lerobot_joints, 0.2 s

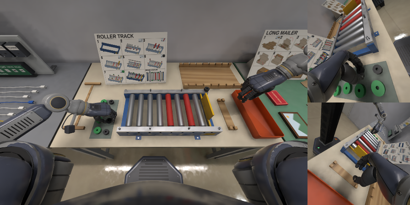R joints 76 90 -83 66 123 -108 -103, 396 -432 152, 0 0 -100, -18 98 0, 26, tips 15 26 125, 24 67 125, 6 68 125, -10 41 66, -21 40 59. L joints 90 81 -106 115 104 -54 -53, 342 238 29, 0 0 -100, -35 94 0, 21, tips 15 -27 124, 24 -63 125, 6 -63 125, -10 -41 66, -21 -39 59. Torso joints 506. Base. Head 0 56. Camera 104 0 555, 56 0 -83, 0 -100 0
{"right_j1.pos": 76.1, "right_j2.pos": 90.2, "right_j3.pos": -82.8, "right_j4.pos": 65.6, "right_j5.pos": 123.4, "right_j6.pos": -107.7, "right_j7.pos": -103.0, "right_grip.pos": 27, "right_thumb_x.pos": 15.3, "right_thumb_y.pos": 26.1, "right_thumb_z.pos": 124.5, "right_index_x.pos": 23.8, "right_index_y.pos": 66.8, "right_index_z.pos": 125.2, "right_middle_x.pos": 6.1, "right_middle_y.pos": 67.6, "right_middle_z.pos": 125.3, "right_ring_x.pos": -9.9, "right_ring_y.pos": 40.5, "right_ring_z.pos": 65.8, "right_little_x.pos": -21.1, "right_little_y.pos": 39.5, "right_little_z.pos": 59.2, "left_j1.pos": 89.7, "left_j2.pos": 80.5, "left_j3.pos": -105.5, "left_j4.pos": 115.3, "left_j5.pos": 103.8, "left_j6.pos": -54.5, "left_j7.pos": -53.2, "left_grip.pos": 22, "left_thumb_x.pos": 15.3, "left_thumb_y.pos": -26.7, "left_thumb_z.pos": 124.2, "left_index_x.pos": 23.9, "left_index_y.pos": -62.6, "left_index_z.pos": 125.2, "left_middle_x.pos": 6.4, "left_middle_y.pos": -62.8, "left_middle_z.pos": 125.1, "left_ring_x.pos": -10.2, "left_ring_y.pos": -40.5, "left_ring_z.pos": 65.5, "left_little_x.pos": -21.2, "left_little_y.pos": -39.4, "left_little_z.pos": 58.9, "t1.pos": 505.9, "forward.pos": 0.0, "left.pos": 0.0, "turn_left.pos": 0.0, "pan.pos": 0.0, "tilt.pos": 56.1}

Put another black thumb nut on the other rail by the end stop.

{"right_j1.pos": 76.1, "right_j2.pos": 90.1, "right_j3.pos": -82.8, "right_j4.pos": 65.6, "right_j5.pos": 123.3, "right_j6.pos": -107.7, "right_j7.pos": -103.0, "right_grip.pos": 27, "right_thumb_x.pos": 15.4, "right_thumb_y.pos": 26.1, "right_thumb_z.pos": 124.5, "right_index_x.pos": 23.8, "right_index_y.pos": 66.9, "right_index_z.pos": 125.2, "right_middle_x.pos": 6.1, "right_middle_y.pos": 67.6, "right_middle_z.pos": 125.2, "right_ring_x.pos": -9.9, "right_ring_y.pos": 40.5, "right_ring_z.pos": 65.9, "right_little_x.pos": -21.7, "right_little_y.pos": 39.6, "right_little_z.pos": 58.5, "left_j1.pos": 89.1, "left_j2.pos": 84.5, "left_j3.pos": -99.2, "left_j4.pos": 118.0, "left_j5.pos": 107.9, "left_j6.pos": -57.5, "left_j7.pos": -49.1, "left_grip.pos": 6, "left_thumb_x.pos": 16.3, "left_thumb_y.pos": -39.7, "left_thumb_z.pos": 121.2, "left_index_x.pos": 22.9, "left_index_y.pos": -58.6, "left_index_z.pos": 124.2, "left_middle_x.pos": 6.5, "left_middle_y.pos": -57.5, "left_middle_z.pos": 124.0, "left_ring_x.pos": -10.2, "left_ring_y.pos": -40.6, "left_ring_z.pos": 62.5, "left_little_x.pos": -20.2, "left_little_y.pos": -39.4, "left_little_z.pos": 55.9, "t1.pos": 506.3, "forward.pos": 0.1, "left.pos": -0.1, "turn_left.pos": 0.0, "pan.pos": 0.1, "tilt.pos": 56.0}
